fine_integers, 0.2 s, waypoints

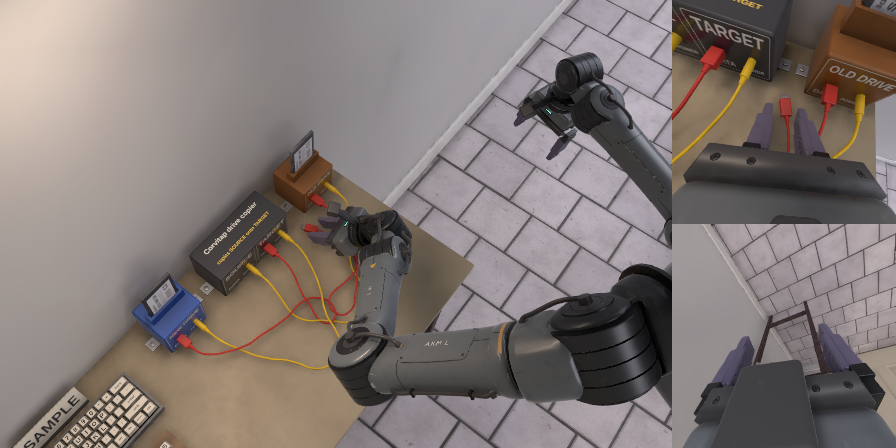R 536 -163 963, 6 9 -99, -98 -18 -7, 94. L 576 343 877, 62 41 -67, 55 -83 0, 32. Base. Camera -33 632 2144, 42 -23 -88, -45 -89 2
53587,-16336,96338,-23305,19455,156,9400,57641,34335,87681,-25619,-7693,-11426,3164,0,0,0

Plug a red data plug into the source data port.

53560,-16314,96332,-23306,19450,162,9400,58117,34402,88381,-24954,-8819,-11131,3164,-2,-1,1
